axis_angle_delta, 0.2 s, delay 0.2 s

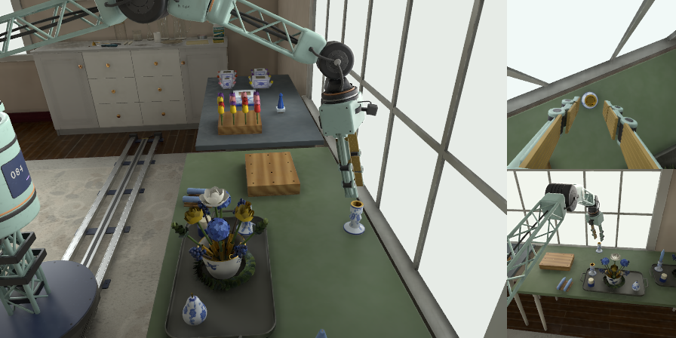R 1160 -224 152, 20 -13 -97, -51 -86 1, 56. Base. Camera 847 -1096 689, 4 88 -48, 100 -6 -3

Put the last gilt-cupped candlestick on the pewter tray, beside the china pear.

position: 0.3 0.0 -0.7; rotation: 0.12 -0.90 0.41 1.0
base: 0.0 0.0 0.0
